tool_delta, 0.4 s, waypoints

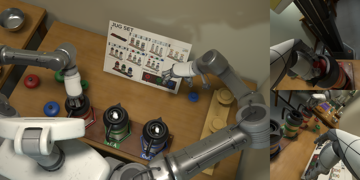R 179 1219 591, 0 100 0, -97 0 25, 96, tips 9 -5 134, 26 107 136, 7 107 136, -11 44 72. L -269 1280 545, 0 100 1, -26 -1 97, 16, tips 16 -34 134, 26 -67 135, 6 -66 134, -11 -47 60. Base. Camera 1528, 0 91 42, 100 0 0

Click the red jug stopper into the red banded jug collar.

R500500500500500500501t500500500i500499500m500500500r500500499 L500499514500500500485t501489497i499506498m500503499r500500500 B500500500
